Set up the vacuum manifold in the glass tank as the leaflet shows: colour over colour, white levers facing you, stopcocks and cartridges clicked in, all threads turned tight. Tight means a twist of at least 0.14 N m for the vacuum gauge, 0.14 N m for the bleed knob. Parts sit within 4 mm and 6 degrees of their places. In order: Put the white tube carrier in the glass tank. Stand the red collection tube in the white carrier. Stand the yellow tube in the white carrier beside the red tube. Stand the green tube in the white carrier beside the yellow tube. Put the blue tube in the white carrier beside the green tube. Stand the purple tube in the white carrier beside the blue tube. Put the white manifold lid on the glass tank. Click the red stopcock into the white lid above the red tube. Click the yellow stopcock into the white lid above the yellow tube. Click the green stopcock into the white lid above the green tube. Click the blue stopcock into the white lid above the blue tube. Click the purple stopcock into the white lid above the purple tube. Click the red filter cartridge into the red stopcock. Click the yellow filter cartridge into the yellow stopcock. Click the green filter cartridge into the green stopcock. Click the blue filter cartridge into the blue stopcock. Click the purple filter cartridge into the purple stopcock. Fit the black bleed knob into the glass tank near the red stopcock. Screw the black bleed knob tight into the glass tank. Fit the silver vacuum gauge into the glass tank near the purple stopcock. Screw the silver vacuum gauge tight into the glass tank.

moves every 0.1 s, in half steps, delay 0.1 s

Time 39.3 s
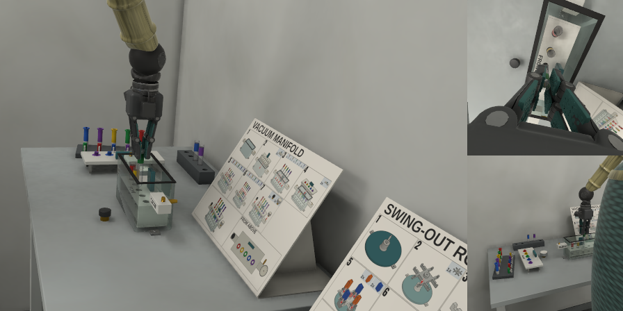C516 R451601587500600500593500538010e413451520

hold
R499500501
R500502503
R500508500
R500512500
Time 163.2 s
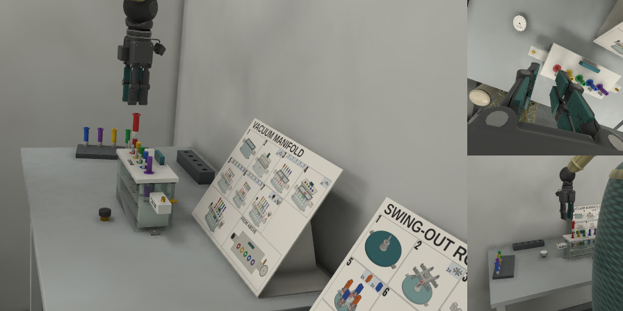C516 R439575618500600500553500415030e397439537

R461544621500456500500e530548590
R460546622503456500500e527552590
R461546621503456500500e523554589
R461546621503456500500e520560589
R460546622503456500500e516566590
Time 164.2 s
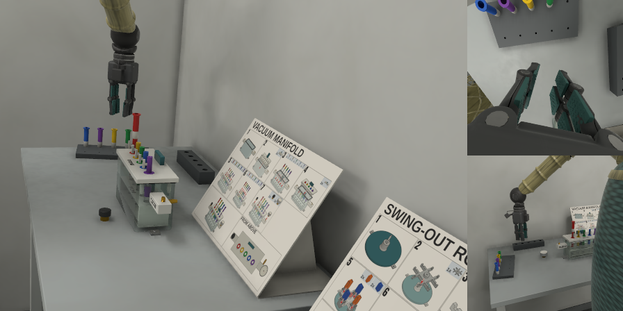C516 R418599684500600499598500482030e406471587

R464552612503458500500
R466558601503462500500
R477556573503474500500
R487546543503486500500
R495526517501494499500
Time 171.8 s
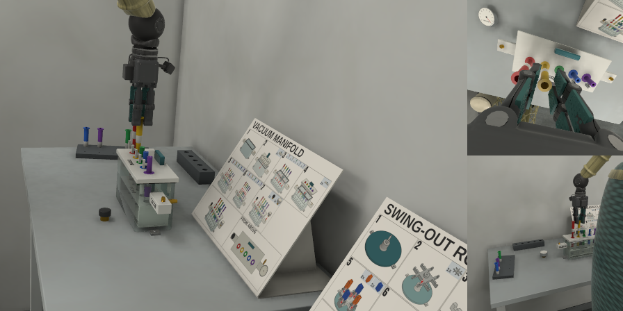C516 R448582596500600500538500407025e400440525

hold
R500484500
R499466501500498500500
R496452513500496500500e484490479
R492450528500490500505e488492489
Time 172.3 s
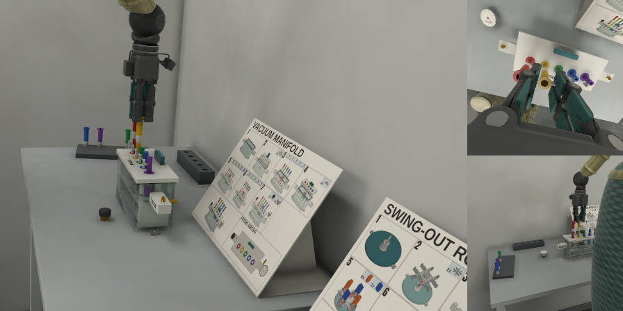C516 R448579596500600500538500408025e398439524

R487474557500480500500e503502520
R479502588499472501500e519516552
R475524612499464501500e531530574
R474530622500460500500e533536581
R471530622501460499500e531538586
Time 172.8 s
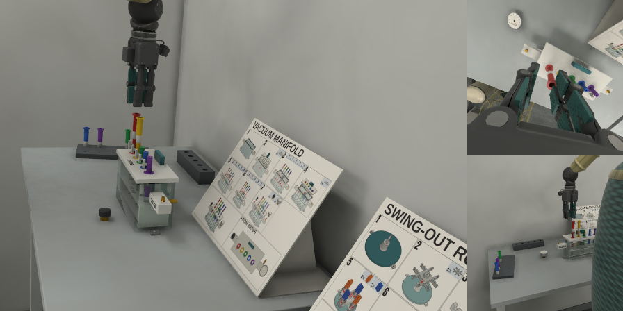C516 R443574614500600499557499418030e400441532

R470530624503458500500
R470532626501458501500
R471532625501458501500
R471532625503458500500e520556586
R471532625503458500500e517560586
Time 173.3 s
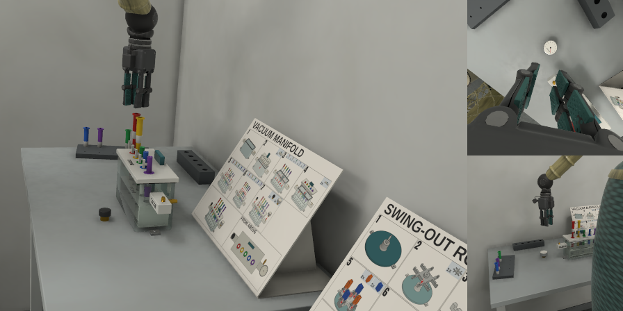C516 R436583648500600499584500446030e407453557

R471532625501458499500e513564587
R471532625501460499500
R471532625503466500500
R471534625503472500500
R472546618501484499500e489576595
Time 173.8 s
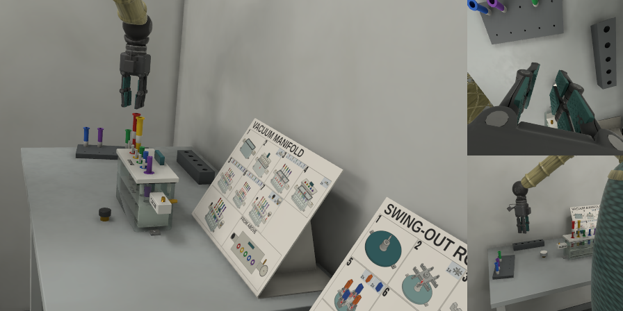C516 R428591682500600499598500480030e410470581

R475562612
R478582601
R480590584
R486578564
R492554543
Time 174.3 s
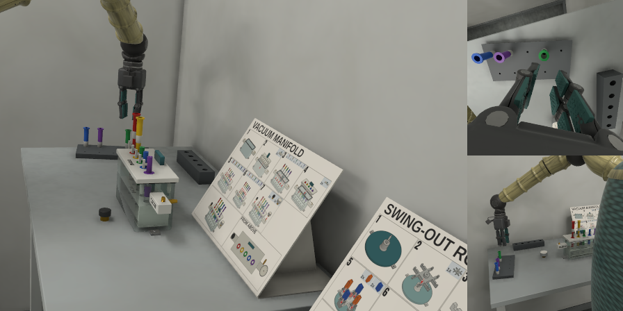C516 R421609711500600499599500487030e405494607

R498528520
hold
hold
hold
R500512500
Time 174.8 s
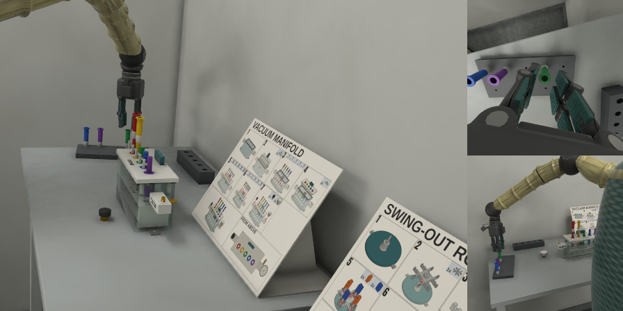C516 R420616716500600500599500487030e403501612

R500524500
R500526500
R500522500501500501500
R499514499e508512497
R500508497
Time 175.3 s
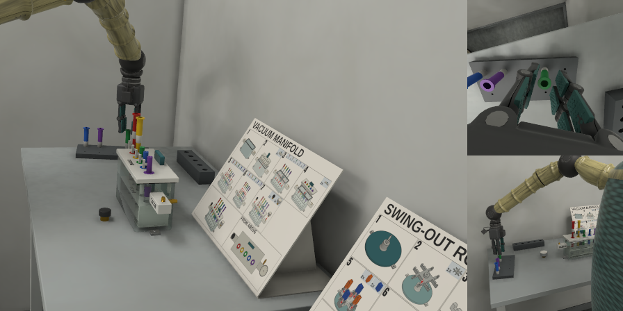C516 R420622716500600500599500487030e403504613

hold
hold
R499500501500500500470
hold
hold
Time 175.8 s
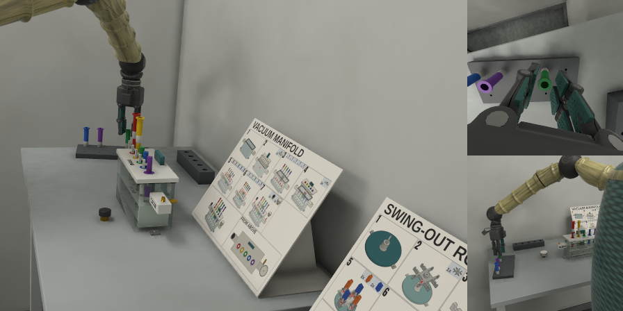C516 R420623716500600500599500487030e404505613

hold
hold
hold
R500482497
R501460493
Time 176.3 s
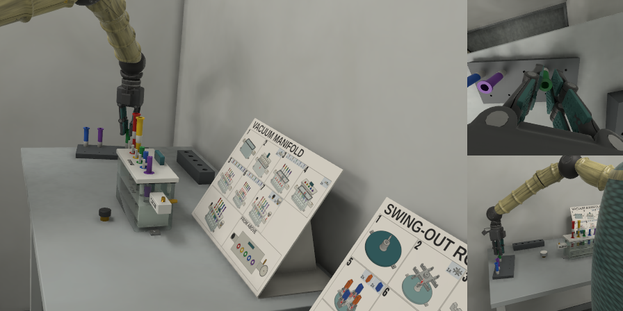C516 R420623716500600500599500487017e404505613

R507428476
R510408452
R518410420e523410425
R525426396e531414408
R530438385e529418400
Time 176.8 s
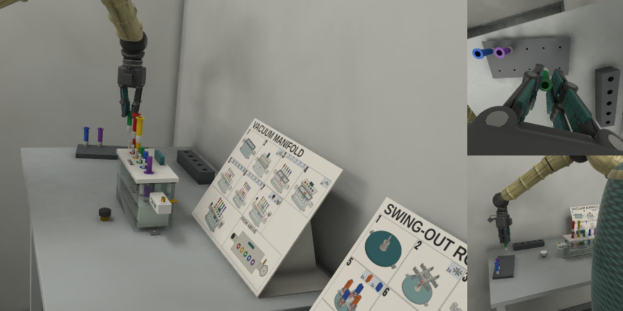C516 R423603703501600501599499487017e406488602

R530442382e525424399
R528444382e521430395
R528444379e518436392
R529444378e514442388
R529444378497502500500e509446387
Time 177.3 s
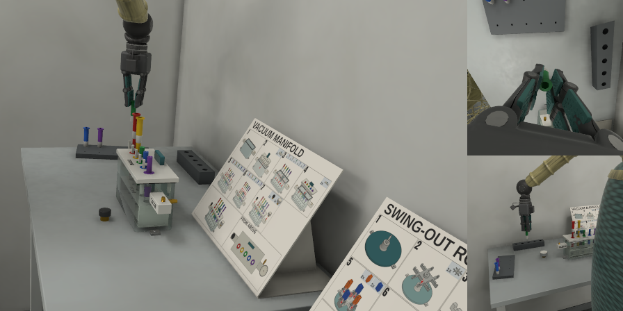C516 R431587671500600501599500487017e412467573

R529446378497510500500
R530444379499522501500
R529444381499536501500
R529444378497548500500e469446400
R529444378497556500500e463448403
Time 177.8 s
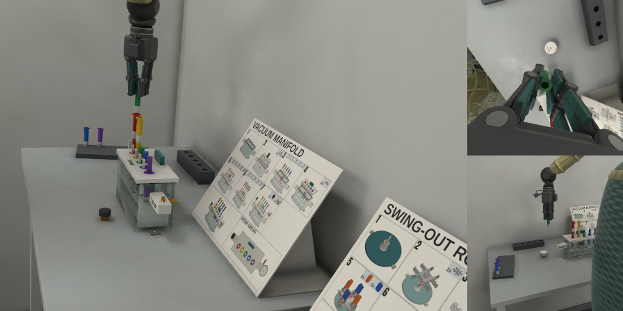C516 R438574642500600502596500471017e411452543

R529444378497558500500e456452407
R528444379497556500500
R528446382499556501500
R529456384499556501500
R528476385497554500500e458474434
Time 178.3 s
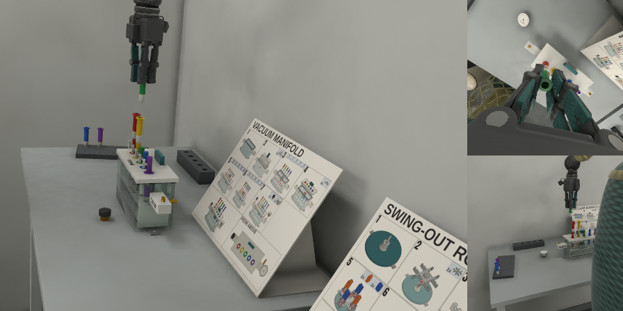C516 R446557606500600502565501424017e398439517

R524516403497544500500e480488461
R519558429497534500500e500502492
R512590462497520500500
R505602486
R500582497499502499500
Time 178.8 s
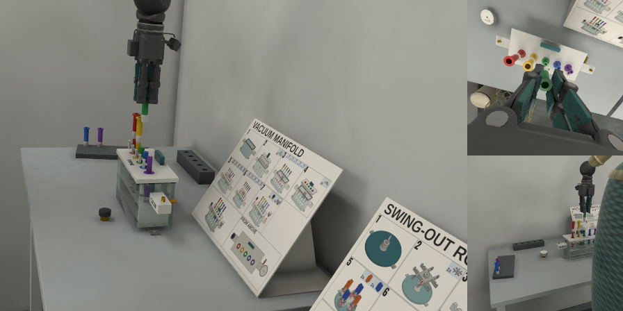C516 R451570587500600500539500408017e395437508

R499550499
R497520500
hold
hold
R500500500
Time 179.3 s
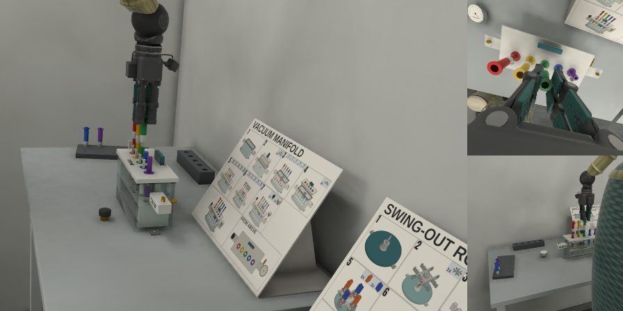C516 R451579586501600500538500407017e400440515

hold
R497502500
R499506501
R499510501
R500512500
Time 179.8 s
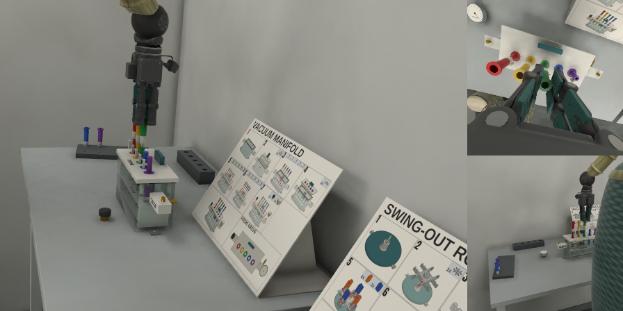C516 R451580586501600500538500407017e400440515

R500514500501500501500e514510497
R500518500e516512498
R500522500e511510505
R500522500e510508507
R497518500e509506508
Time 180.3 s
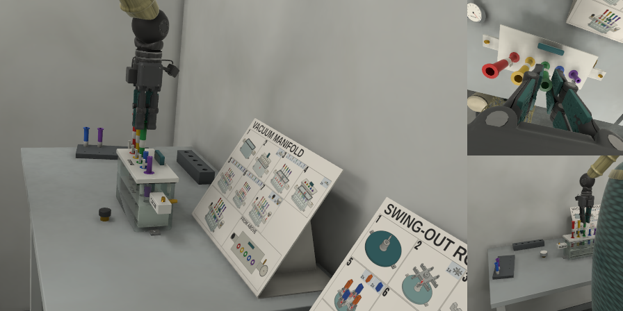C516 R451583587500600500538500408017e402441515

R499516499e507506507
R501508499499500501500e503504500
R501498499
hold
R499498499
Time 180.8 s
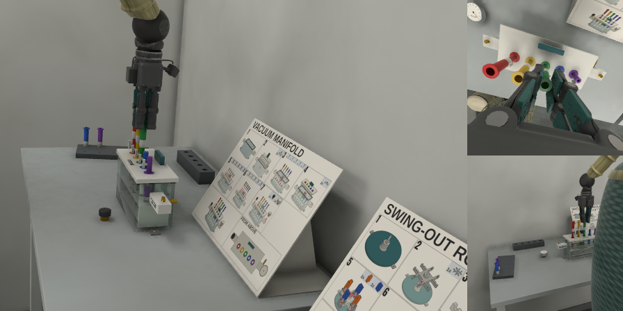C516 R451582587500600500538500408016e402442515

hold
hold
hold
hold
R500500500499500499510
R500500500499500499508
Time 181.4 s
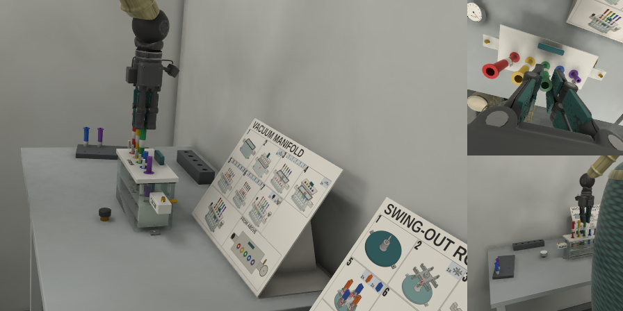C516 R451582587500600501538501408016e402442515

hold
hold
hold
hold
R499484501
R497464503
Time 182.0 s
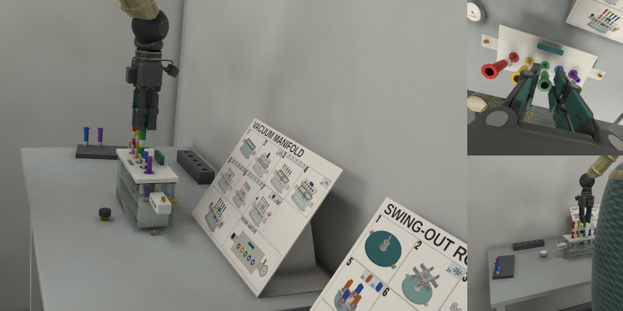C516 R451583586500600500538500408025e402441515

R493442510
R488434521500500500506
R474456550e483486514
R460492576
R451520597
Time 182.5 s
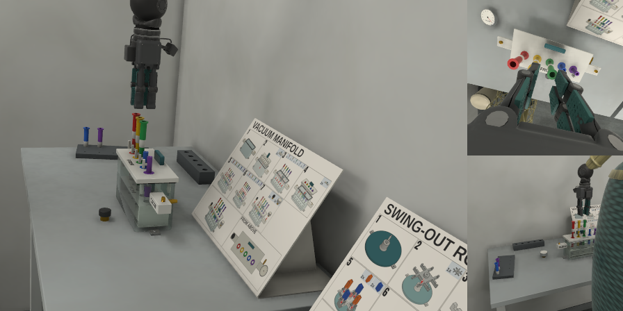C516 R448570592501600500538500408031e396437514

R444532610
R438536613e499512605
R438538613e499518602
R441538610e496520602
R441538613e491522605
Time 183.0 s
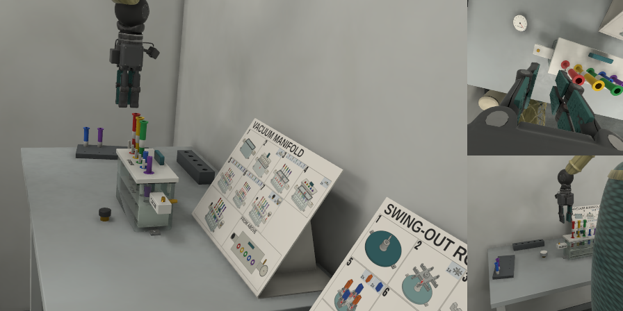C516 R433577620501600499538499408031e394438541

R440536614e488524602
R437538614501496501500e488530599
R440538611501472501500e502540585
R441538613503444500500e517550575
R443536611503432500500e524556567
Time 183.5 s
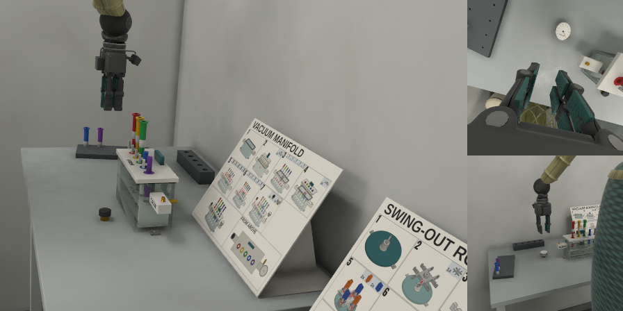C516 R416588651500600499546499411031e392446569

R443538611501428501500
R440538611501426501500
R441538613503428500500
R440538611503428500500e515576573
R441540610501428501500
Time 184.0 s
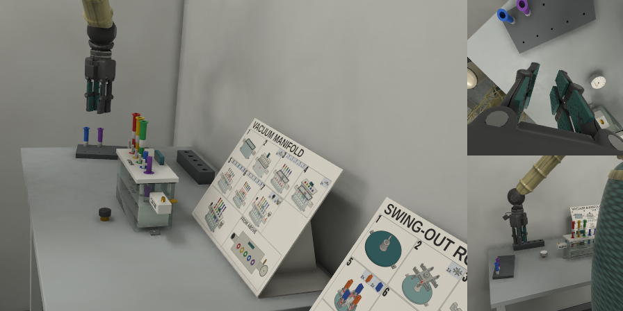C516 R400598682500600499591499459031e396464589

R447556604501432501500
R454570591503440500500
R464566566503458500500
R478550540503474500500
R492526517503486500500
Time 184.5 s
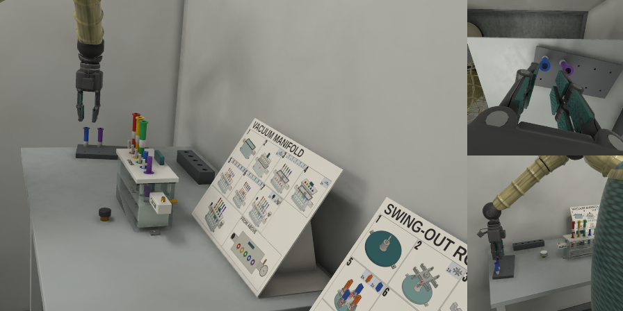C516 R387613707500600499599500514031e397487609

hold
hold
hold
R500512500e504510501
R501524501e504516504
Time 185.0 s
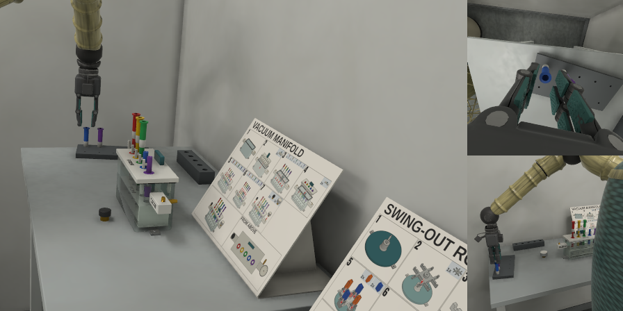C516 R386616709500600500598500520031e397490611

R501526501e502516507
R499522501e500512506
R497516500e500510506
R499508499e500504503
hold
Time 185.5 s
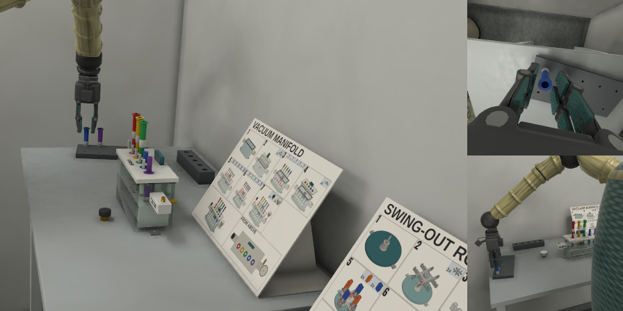C516 R385622710500600500598500520031e397494613

hold
R500500500501500499470
hold
hold
hold
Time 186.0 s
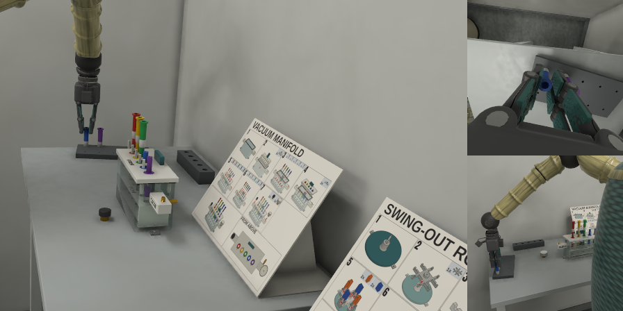C516 R386623709500600500598500520018e397494613

hold
hold
R500482500
R501460496500502500500
R510432481500508500500
R519414463499516501500e510436449
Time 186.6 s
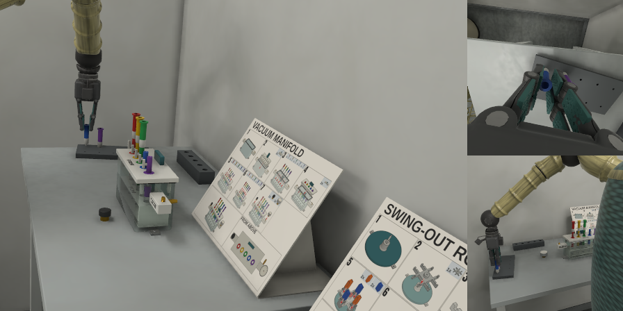C516 R386619709501600501598499520016e397491612

R534416433499526501500e519426429
R546430409499536501500e518420418
R556438393499542501500e515418409
R557444389499544501500e512422406
R559446387497544500500e508428405
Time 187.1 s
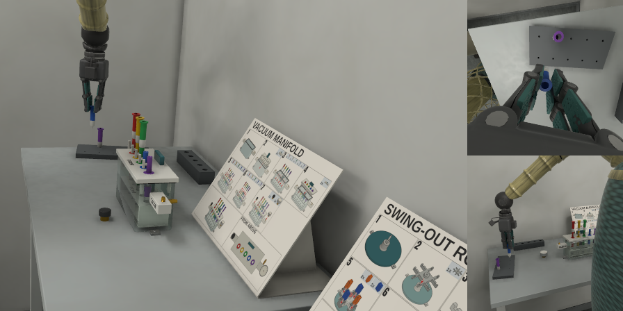C516 R396599690500600501600500493016e400470592

R559446387497544500500e503432405
R559446387497546500500e498436404
R559446387497546500500e494440403
R559446387497544500500e491444403
R557446389497544500500e486448403
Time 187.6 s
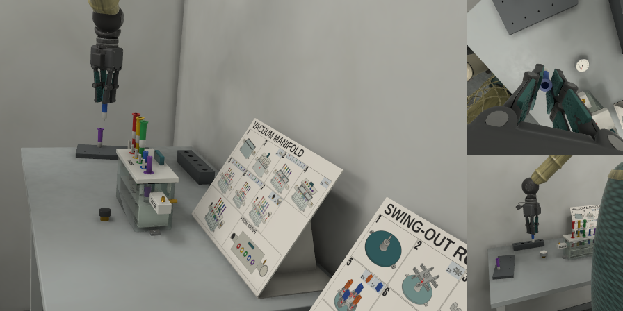C516 R412584660500600501588500453016e400451566

R559446387497546500500e483452403
R559448387497546500500e479458404
R559446387497546500500e476460404
R559446387497544500500
R559446387499542499500
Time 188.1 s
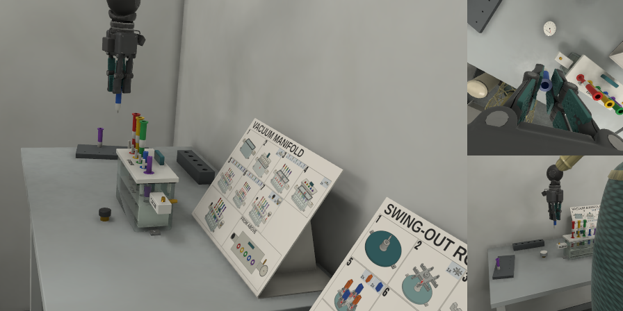C516 R428569629500600501561500421016e396439539

R557446389499538499500
R557446389497524500500e481486404
R560450389e494496397
R560466389e498504404
R558490392
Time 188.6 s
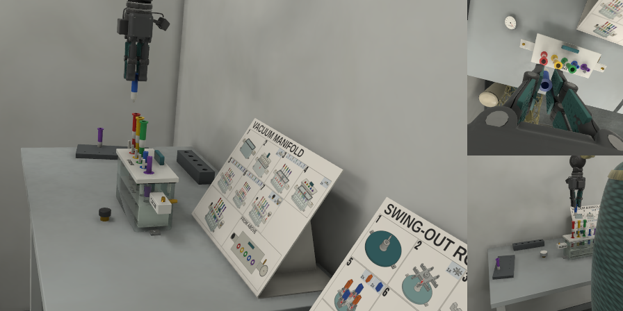C516 R443555599500600501538500407016e390434512

R548534410
R536572434
R521600461e544528503
R511604483
R503580494
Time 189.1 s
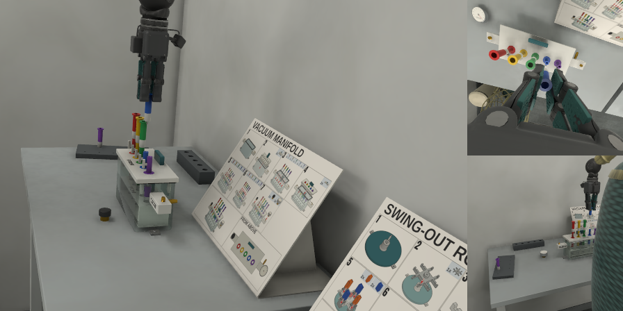C516 R455566578500600500538500407016e396439500

R499548499
R496522501
hold
hold
hold
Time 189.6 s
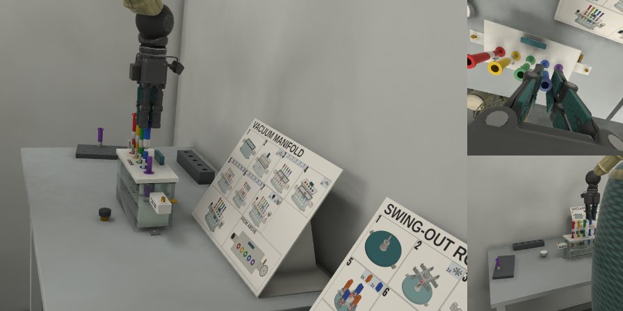C516 R455579577500600499538499407016e401442505

R499502501
R497506500
R499510499
R500512500501500501500
R500514500
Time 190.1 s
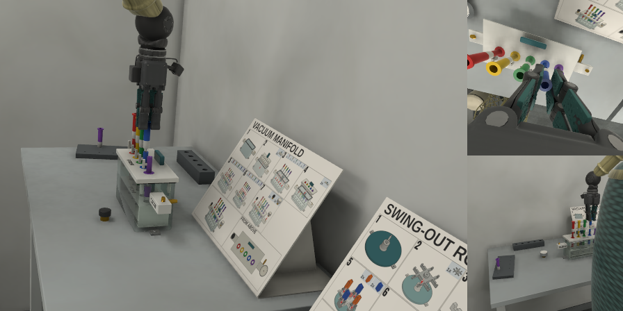C516 R455580577500600500538500407016e402442505

R500516500
R499520501
R499522501
R500516500500500500500
hold
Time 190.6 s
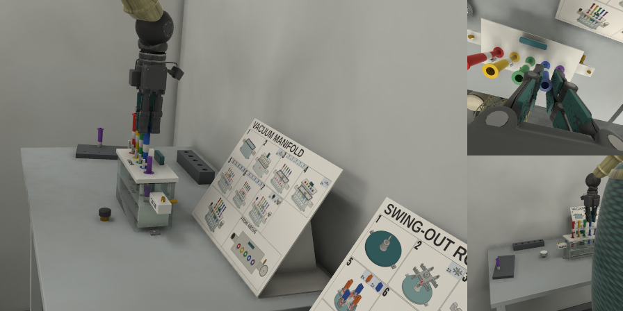C516 R455582577500600500538500407016e403443506

R501506499
R501498499
R500496500
hold
hold
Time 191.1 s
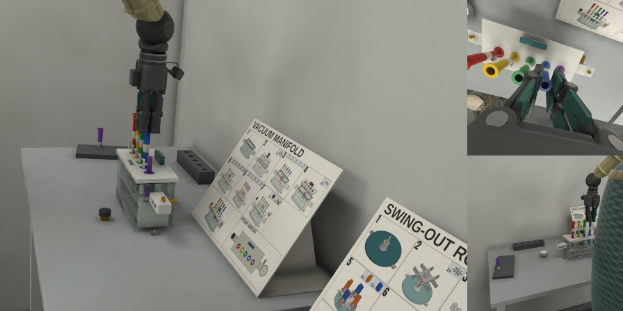C516 R455582577500600501538501407016e403443505

hold
R500500500500500500510
R500500500500500500509
hold
hold
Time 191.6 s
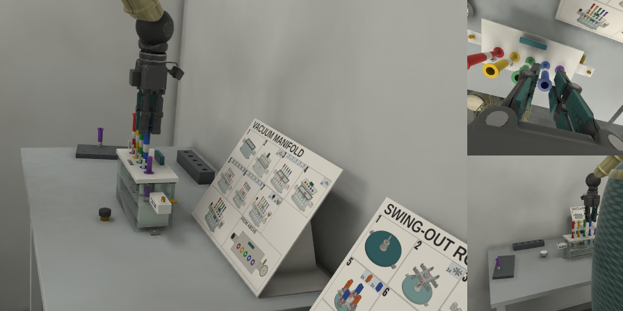C516 R455582577500600500538500407026e403443506

hold
hold
R499482499e494498489
R497462503e486492480
R492440514500496500500e476486482
